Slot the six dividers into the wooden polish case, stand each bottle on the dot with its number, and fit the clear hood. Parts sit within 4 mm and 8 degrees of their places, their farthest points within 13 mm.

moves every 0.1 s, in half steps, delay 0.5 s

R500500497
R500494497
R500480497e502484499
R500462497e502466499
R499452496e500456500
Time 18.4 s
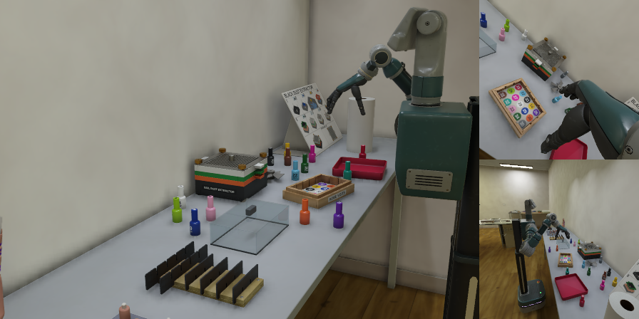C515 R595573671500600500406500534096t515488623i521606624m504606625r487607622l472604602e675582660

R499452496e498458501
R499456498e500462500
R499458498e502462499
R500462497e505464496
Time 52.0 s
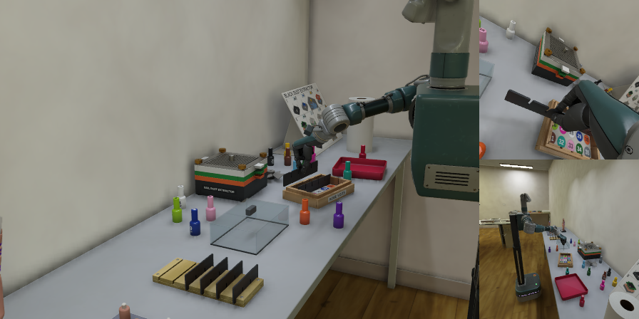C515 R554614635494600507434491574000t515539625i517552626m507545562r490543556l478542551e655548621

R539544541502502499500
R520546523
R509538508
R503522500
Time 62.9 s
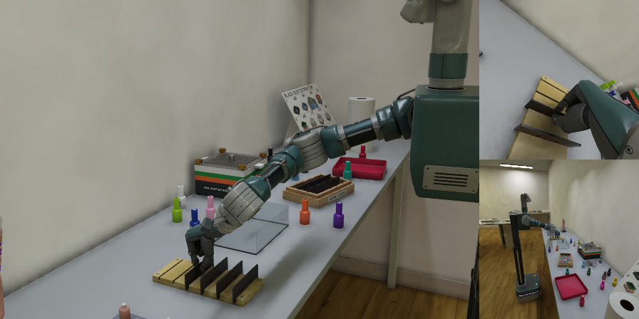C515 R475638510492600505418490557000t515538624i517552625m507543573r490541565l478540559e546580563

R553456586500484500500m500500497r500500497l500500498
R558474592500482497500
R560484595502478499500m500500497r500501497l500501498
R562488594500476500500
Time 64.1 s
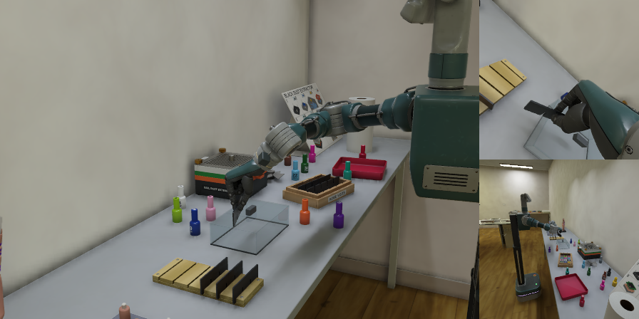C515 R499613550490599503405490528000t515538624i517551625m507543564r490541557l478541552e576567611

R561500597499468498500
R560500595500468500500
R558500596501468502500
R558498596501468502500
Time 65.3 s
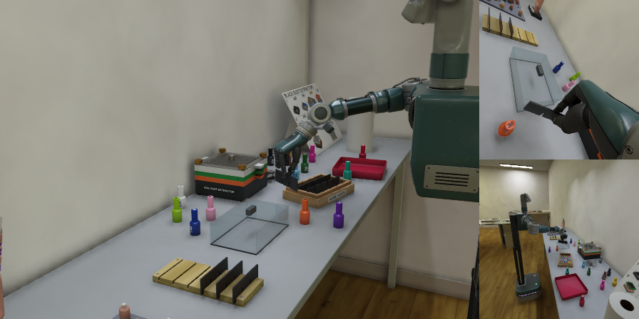C515 R538612615491599496409490460000t515538624i517551625m507544563r490542556l478541551e645551624

R546526570502486499500
R533542550500490500500
R519546525
R509540511502498499500
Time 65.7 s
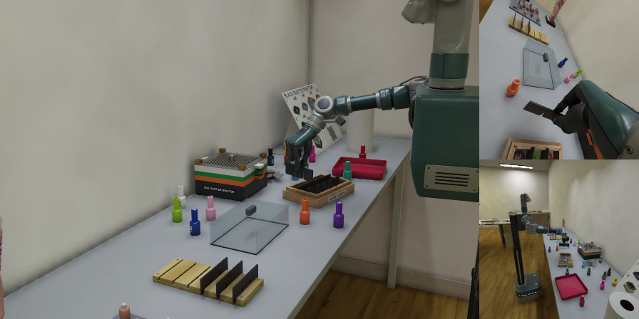C515 R549612633491599494416489446000t515538624i517551625m507544563r490542556l478541551e647551624

R504522502
hold
R502498496
Rt503512496i502491496m500501499r500501499
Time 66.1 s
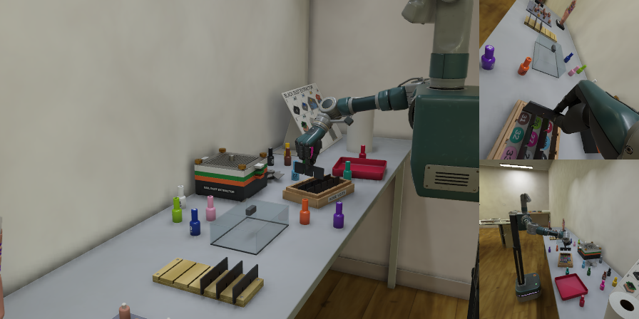C515 R559619650492599493423489437000t515538624i517551625m507544563r490542556l478541551e643553625

hold
hold
hold
R499498496
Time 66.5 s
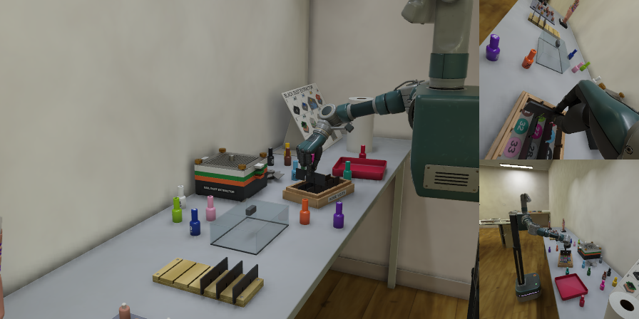C515 R560623651492599493423490437000t515538624i517551625m507544563r490542556l478541551e642553625

hold
hold
hold
R502502496503502508500
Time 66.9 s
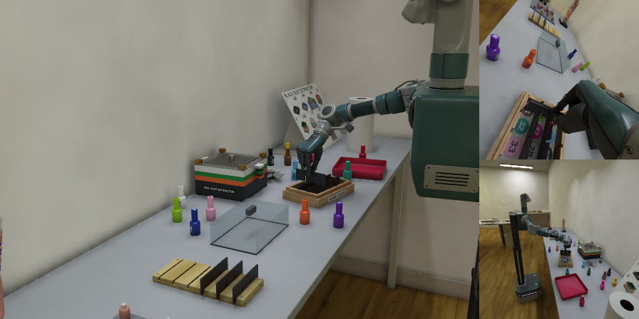C515 R560623651493600494423490437000t515539624i518552625m507545563r490543556l478541551e642553625

R503508498504506512500
R506512498503506510500
R504512499502504506500
R500510497
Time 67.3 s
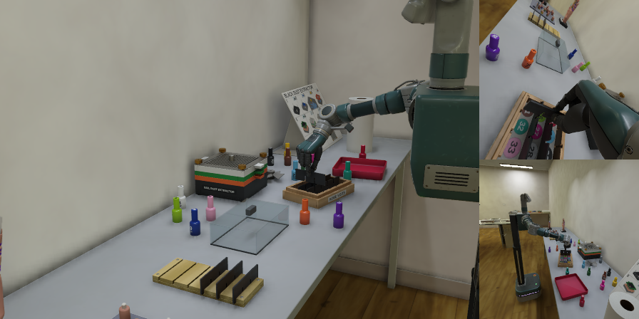C515 R560623651493600494423490437000t515539624i518552625m507545563r490543556l478541551e642553625

R500510497
R500510497
R502510496
R504508495
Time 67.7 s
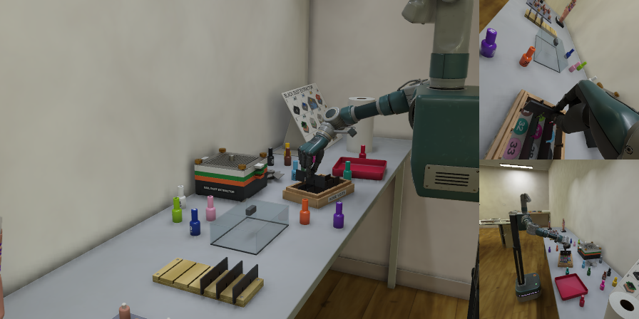C515 R560626651486599496422486439000t515539624i518552625m507545562r490543556l478541551e645553624

R504506495499500498500
R500508497496500495500
R497510500494500492500
R497506500495500494500
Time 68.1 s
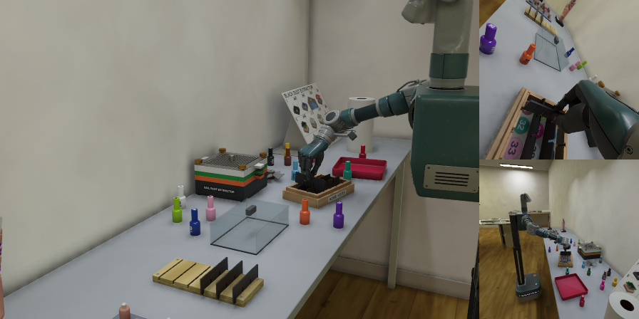C515 R560628651485599496422486439000t515539624i518552625m507545562r490543556l478541551e644553625

hold
Rt504510497i501489496
hold
R502500496
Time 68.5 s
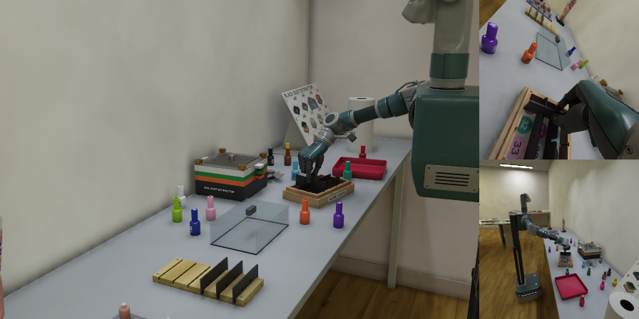C515 R560631651489599493421487439000t515539624i518552625m507545562r490543556l478541551e642555625

R500506497
R500512497
R500516497
R502518499
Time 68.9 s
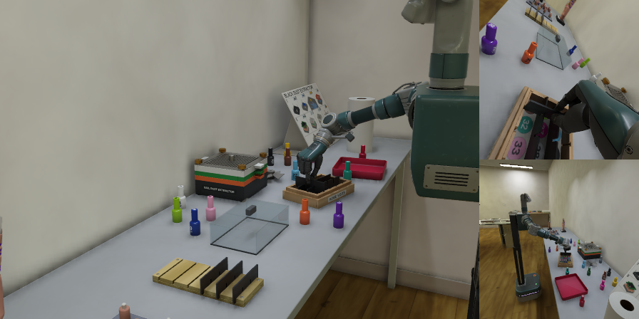C515 R560631651490599493421487440000t516539624i517552626m507545562r490543556l478541551e641555625

R502516499
R500514497
R500510497
R502506496
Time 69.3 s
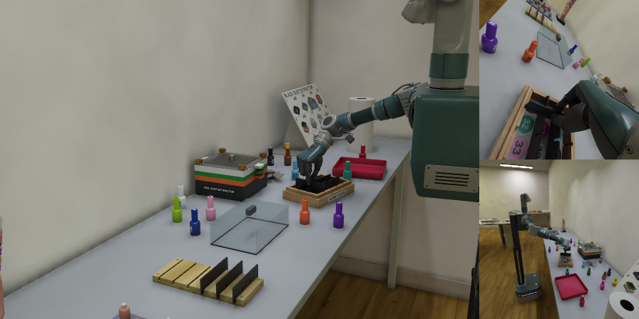C515 R560633651490599492421487440000t516539624i517552626m507545562r490543556l478541551e640556625

R502504496
hold
hold
Rt501505498i500494498
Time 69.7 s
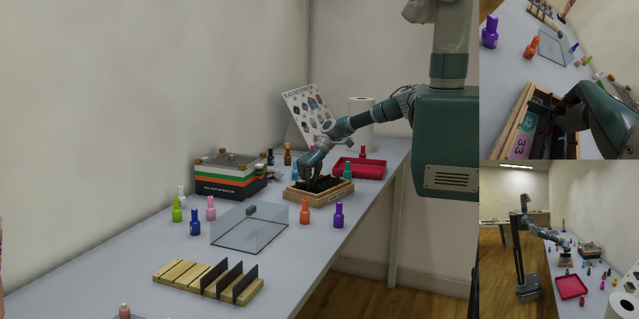C515 R560636652490599492421487440000t516539624i517552626m507545562r490543556l478541551e639557626

R502500496t499500500i500499500
R502496496t500499500i500501500
R500486497t501498500i501501500
R500462493t501498500i500502500
R499438488t501498500i499507501
R489430473500502500500t500492500i498514499m500499504r500500503l500499502
R480438455500506500500t500487500i497522499m500498507r500499504l501498505
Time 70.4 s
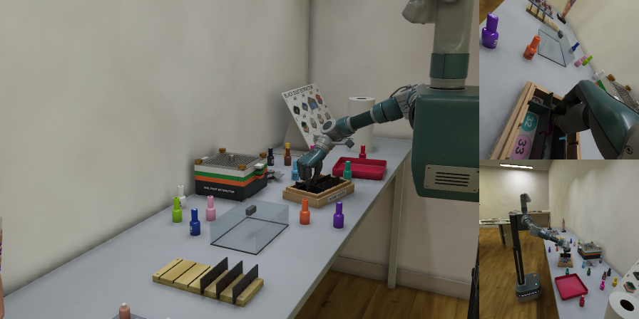C515 R560636651490599492421487440000t515538624i517553626m507545562r490543556l478541551e639557626

R465458431500512500500t500492500i498516499m500499508r500498507l500499504
R456476413500516500500t500498500i499505500m500500506
R450490402500518500500m499500505r500501503l500500502
R451494399500520500500m499500502r500500502
